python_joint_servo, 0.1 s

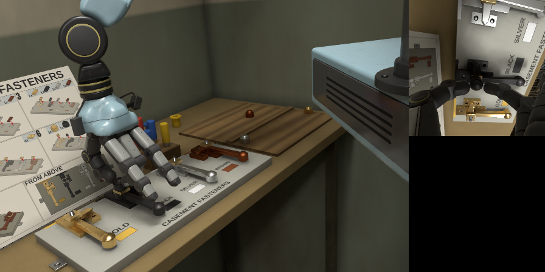R joints -33 56 42 105 -51 44 -126, 329 569 61, -5 -5 -100, -64 -77 7, 24, tips 0 -25 157, 30 120 161, 0 22 160, -30 120 161. Torso joints 621. Base. Camera -372 403 401, 94 -1 -35, -6 -99 -11
arm.servo_j([-0.577, 0.978, 0.734, 1.839, -0.890, 0.769, -2.202])
arm.gripper.move(0.024)
arm.move_thumb(0.000, -0.025, 0.157)
arm.move_index(0.030, 0.120, 0.161)
arm.move_middle(0.000, 0.022, 0.160)
arm.move_ring(-0.030, 0.120, 0.161)
torso.move(0.621)
base.move(0.000, 0.000, 0.000)

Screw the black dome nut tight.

arm.servo_j([-0.530, 1.029, 0.828, 1.842, -1.027, 0.854, -2.539])
arm.gripper.move(0.022)
arm.move_thumb(0.000, -0.024, 0.158)
arm.move_index(0.030, 0.125, 0.157)
arm.move_middle(0.000, 0.021, 0.160)
arm.move_ring(-0.030, 0.124, 0.157)
